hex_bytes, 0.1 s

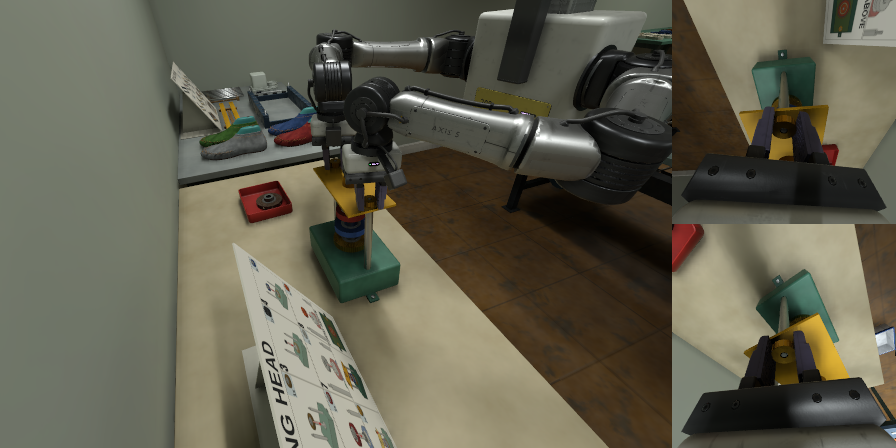R -13 325 679, 0 100 1, 100 0 -1, 25. L 52 325 510, 0 100 0, -100 0 -9, 26. Base. Camera 572, -2 60 80, 100 4 0

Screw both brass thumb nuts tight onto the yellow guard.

8008008007FC803AE0FFF8008008008007FFACBFF0800800800
